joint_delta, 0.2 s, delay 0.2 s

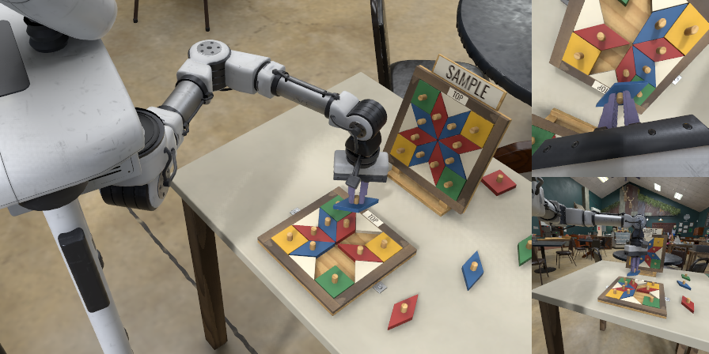R joints -53 89 92 112 -88 -89 -120, 698 -29 889, 0 0 -100, -87 50 0, 11. Torso joints 651. Base. Camera 133 -809 1921, 28 64 -71, 91 -42 -2

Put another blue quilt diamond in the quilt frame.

R557485520522520514350489 B500500500
